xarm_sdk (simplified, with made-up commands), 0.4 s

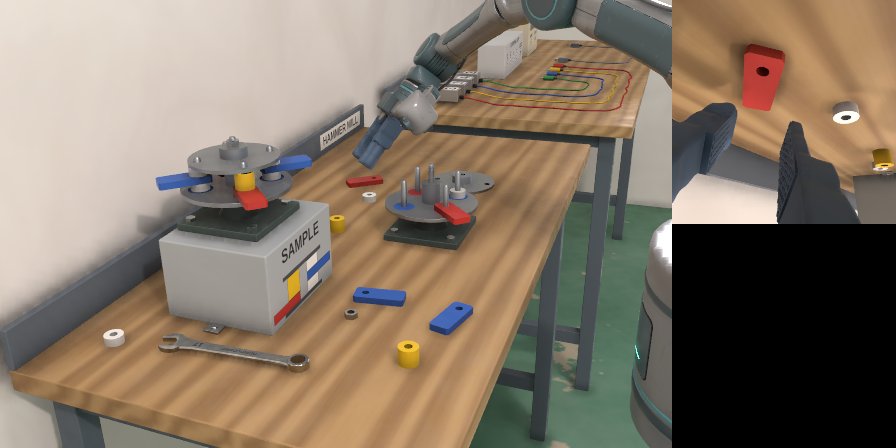R 717 -354 59, 45 47 -76, -62 78 12, 40. Camera 175 982 530, 39 -84 -39, -91 -40 -4
arm.set_servo_cartesian([716.9, -353.9, 58.9, 171.1, 39.9, -147.2])
arm.set_gripper_position(376)

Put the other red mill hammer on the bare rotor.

arm.set_servo_cartesian([722.8, -359.4, 53.8, 172.1, 40.1, -147.4])
